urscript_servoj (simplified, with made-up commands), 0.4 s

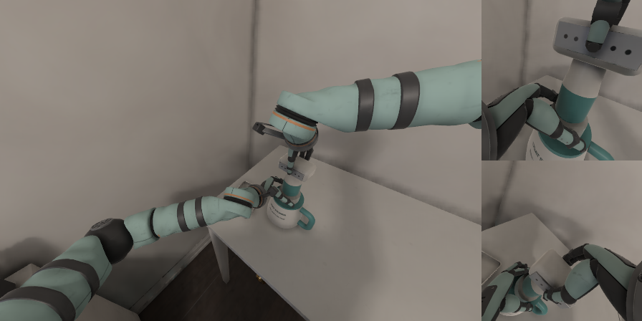R joints 131 56 -103 107 -130 109 -97, 539 -153 239, 0 0 -100, 71 -70 0, 51, tips 13 8 104, 17 71 105, 4 71 105. L joints 71 26 -61 97 34 -49 130, 544 -152 120, 0 -87 -50, -100 0 0, 76, tips 13 6 105, 20 -81 107, 6 -84 105. Torso joints 175. Base. Head 0 26. Camera 201 -1 522, 78 0 -62, 0 -100 0
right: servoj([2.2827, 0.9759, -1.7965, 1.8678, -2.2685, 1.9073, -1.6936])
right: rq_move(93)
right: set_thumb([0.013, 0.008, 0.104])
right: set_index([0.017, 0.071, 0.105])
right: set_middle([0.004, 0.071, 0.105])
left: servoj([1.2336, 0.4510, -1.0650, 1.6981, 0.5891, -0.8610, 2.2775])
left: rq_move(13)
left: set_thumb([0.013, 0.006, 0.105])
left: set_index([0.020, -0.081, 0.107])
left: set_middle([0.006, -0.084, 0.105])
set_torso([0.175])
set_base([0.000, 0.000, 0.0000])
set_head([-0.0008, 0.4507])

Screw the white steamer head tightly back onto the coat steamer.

right: servoj([2.2808, 0.9776, -1.7971, 1.8724, -2.2694, 1.9068, -1.6901])
right: rq_move(140)
right: set_thumb([0.017, 0.054, 0.087])
right: set_index([0.017, 0.040, 0.098])
right: set_middle([0.004, 0.053, 0.101])
left: servoj([1.2293, 0.4426, -1.0652, 1.6928, 0.5803, -0.8620, 2.2786])
left: rq_move(14)
left: set_thumb([0.013, 0.004, 0.105])
left: set_index([0.020, -0.089, 0.104])
left: set_middle([0.006, -0.081, 0.105])
set_base([0.000, 0.000, 0.0003])
